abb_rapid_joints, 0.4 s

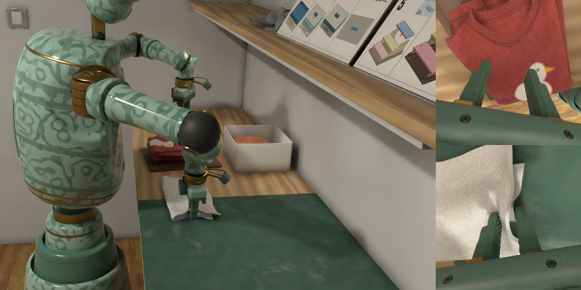R joints 98 49 -125 128 -132 61 -112, 350 -176 15, 0 18 -98, 2 -98 -18, 19. L joints 104 69 -98 131 120 -104 64, 384 286 163, 0 1 -100, -50 -87 -1, 43. Torso joints 272. Base. Camera 129 -1407 693, 21 91 -35, 98 -21 5
T_ROB_R: MoveAbsJ [97.8,48.9,-125.3,127.9,-131.9,61.0,-112.0], vmax, fine, tool0;
T_ROB_R: g_MoveTo 19.4;
T_ROB_L: MoveAbsJ [103.5,69.2,-97.9,130.9,120.0,-103.9,64.2], vmax, fine, tool0;
T_ROB_L: g_MoveTo 42.7;
Set_torso [272.2];
Set_base [0.0,0.0,0.0];

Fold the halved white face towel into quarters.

T_ROB_R: MoveAbsJ [96.7,49.6,-124.5,127.3,-130.4,58.6,-112.8], vmax, fine, tool0;
T_ROB_R: g_MoveTo 9.4;
